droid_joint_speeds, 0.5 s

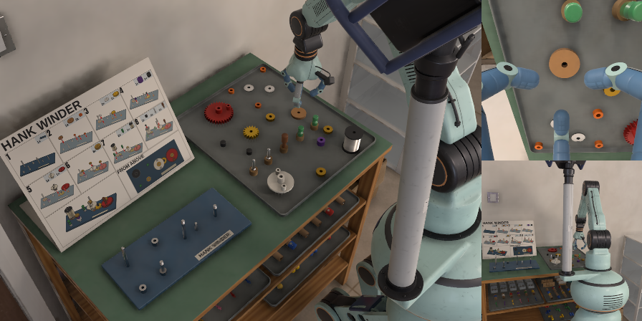R joints 9 28 106 2 38 -72, 453 -79 71, -1 0 -100, 48 88 0, 50, tips 0 -33 134, 29 16 134, -29 16 134. Torso joints 252. Base. Camera -310 821 1162, 49 -43 -76, -66 -75 0

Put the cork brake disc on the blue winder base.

[0.00, 0.11, -0.01, 0.01, -0.10, 0.01, 0.65, 0.000, 0.000, 0.000, 0.000, 0.000, 0.000, 0.000, 0.000, 0.000, 0.000, 0.000, 0.000, 0.000]
